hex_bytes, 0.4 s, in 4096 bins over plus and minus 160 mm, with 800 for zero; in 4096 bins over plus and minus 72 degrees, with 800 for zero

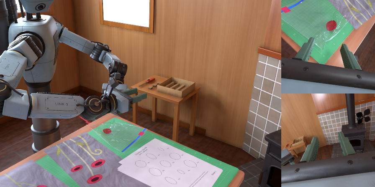R -3 459 1004, 76 3 65, 65 3 -76, 46. L -120 602 1135, -8 67 -74, -99 1 12, 62. Camera 661, 0 42 91, 100 -1 0

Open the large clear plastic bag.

5FC70180B9006F675894C8BA6F961A82A9837EE545
